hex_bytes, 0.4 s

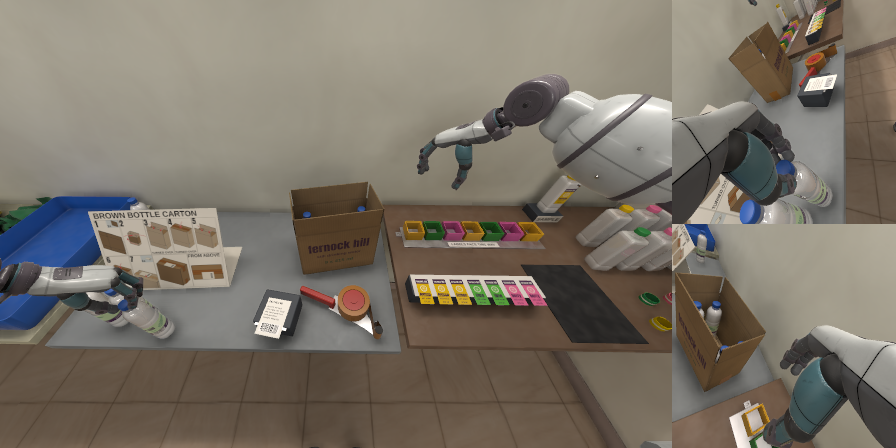R 302 368 557, 1 100 1, -63 0 77, 85, tips 21 5 153, 34 110 155, 9 111 155. L -553 560 258, 0 100 0, -83 1 -57, 19, tips 22 -36 153, 34 -74 154, 9 -77 154. Base. Head 0 46. Camera 1531, 0 72 70, 100 0 0

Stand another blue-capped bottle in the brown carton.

8008008008008008004868008008008008008008008008007FE78069380080280DF808097AC7DC7F28267EE7FC8257F4800800800800800
